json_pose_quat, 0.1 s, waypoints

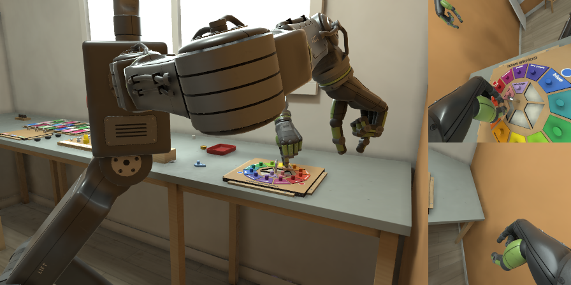R 427 -309 221, 1 0 -100, 100 0 1, 13, tips 15 27 124, 15 67 125, 7 44 74, -10 40 66, -22 39 60. L 517 133 51, 11 -4 -99, 19 98 -1, 0, tips 15 -36 125, 17 -57 126, 7 -45 63, -10 -43 56, -22 -42 51. Base. Camera 28 -822 372, 23 94 -23, 97 -24 0
{"right": {"position": [0.427, -0.309, 0.221], "rotation": [0.004, 0.706, 0.708, 0.002], "gripper": 0.013, "thumb": [0.015, 0.027, 0.124], "index": [0.015, 0.067, 0.125], "middle": [0.007, 0.044, 0.074], "ring": [-0.010, 0.040, 0.066], "little": [-0.022, 0.039, 0.060]}, "left": {"position": [0.517, 0.133, 0.051], "rotation": [0.058, 0.094, 0.994, -0.013], "gripper": 0.000, "thumb": [0.015, -0.036, 0.125], "index": [0.017, -0.057, 0.126], "middle": [0.007, -0.045, 0.063], "ring": [-0.010, -0.043, 0.056], "little": [-0.022, -0.042, 0.051]}, "base": [0.000, 0.000, 0.000]}

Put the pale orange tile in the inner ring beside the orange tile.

{"right": {"position": [0.427, -0.309, 0.222], "rotation": [0.005, 0.704, 0.710, 0.002], "gripper": 0.012, "index": [0.015, 0.065, 0.125], "little": [-0.021, 0.038, 0.059]}, "left": {"position": [0.517, 0.133, 0.048], "rotation": [0.058, 0.088, 0.994, -0.011], "gripper": 0.001, "thumb": [0.017, -0.045, 0.122], "index": [0.018, -0.049, 0.123], "middle": [0.006, -0.045, 0.063], "little": [-0.021, -0.041, 0.051]}}
